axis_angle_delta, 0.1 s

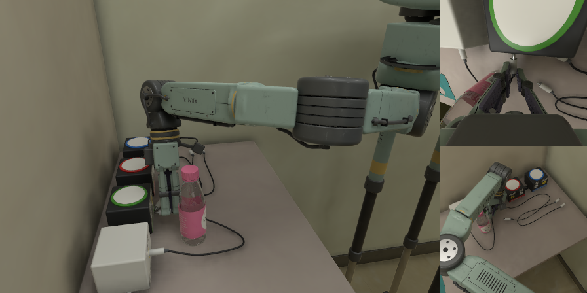R 756 -50 53, 3 31 -95, -9 -94 -32, 11. Base. Camera 792 509 464, -24 -87 -43, -96 27 -1

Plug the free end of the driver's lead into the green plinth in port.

position: 0.7 -0.1 0.0; rotation: 0.15 -0.90 -0.40 0.1; gripper: 0.0
base: 0.0 0.0 0.0
